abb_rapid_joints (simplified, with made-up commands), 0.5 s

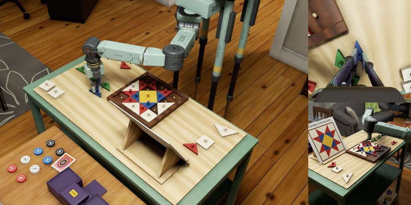R joints -33 100 89 95 79 90 50, 743 -139 863, 0 0 -100, 93 -37 0, 11. Torso joints 620. Base. Camera 1541 945 2038, -54 -48 -69, -68 73 3
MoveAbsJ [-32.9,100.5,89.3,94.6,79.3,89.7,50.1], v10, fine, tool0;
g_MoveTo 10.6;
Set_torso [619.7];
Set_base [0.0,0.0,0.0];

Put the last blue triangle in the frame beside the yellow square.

MoveAbsJ [-33.3,102.9,86.9,93.9,76.7,92.1,50.1], v50, fine, tool0;
g_MoveTo 6.6;
Set_base [-0.1,0.0,0.0];
